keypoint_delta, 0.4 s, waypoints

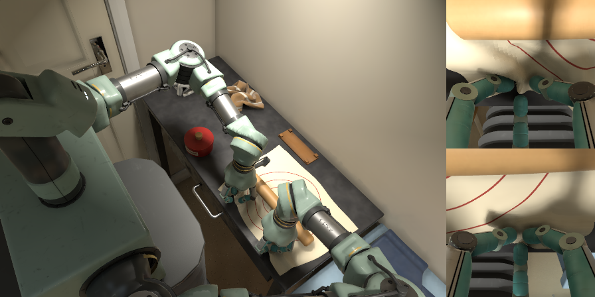R 142 879 333, -12 99 -8, 7 -7 -100, 10, tips 0 -14 143, 10 6 142, -12 7 143. L 49 877 484, -11 99 -8, 89 6 -45, 20, tips 0 21 145, 15 -9 145, -14 -8 145. Base. Camera 1732, 1 80 60, 100 -2 0

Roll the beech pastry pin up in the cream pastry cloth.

R501503501501500488500501508t500511496i485491492m515491493 L501503500480499510517501491t500482492i478513488m522513487 B500500500
